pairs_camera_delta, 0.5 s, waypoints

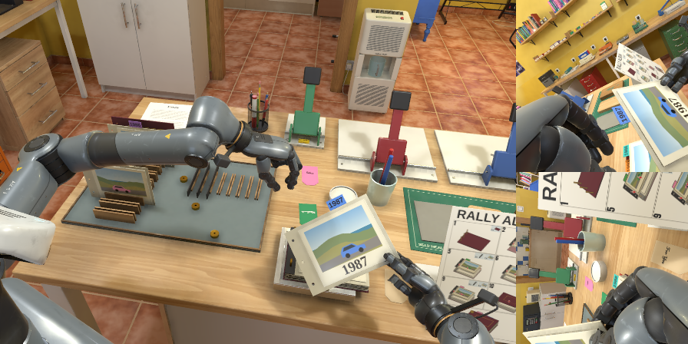R 277 179 817, -69 -62 37, 40 10 91, 0, tips 16 40 123, 24 55 124, 6 54 124, -13 42 57. L 54 24 855, 24 76 61, -95 30 0, 13, tips 16 -32 124, 25 -61 125, 6 -61 125, -13 -40 67. Base. Camera 870, 3 -76 -65

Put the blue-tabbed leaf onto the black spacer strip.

R: position x=+1 y=+16 z=-5 rotation rx=-18.7 ry=+4.9 rz=+9.6 thumb thumb_x=+5 thumb_y=+30 thumb_z=-16 index index_x=-1 index_y=-16 index_z=-7 middle middle_x=+0 middle_y=-16 middle_z=-9 ring ring_x=+0 ring_y=-1 ring_z=+0 | L: position x=+8 y=+4 z=+28 rotation rx=+10.1 ry=+9.8 rz=+16.4 thumb thumb_x=+0 thumb_y=+0 thumb_z=+0 index index_x=+0 index_y=+0 index_z=+0 middle middle_x=+0 middle_y=+0 middle_z=+0 ring ring_x=+0 ring_y=+0 ring_z=+0 | base forward=+0 left=+0 turn_left=+0.0
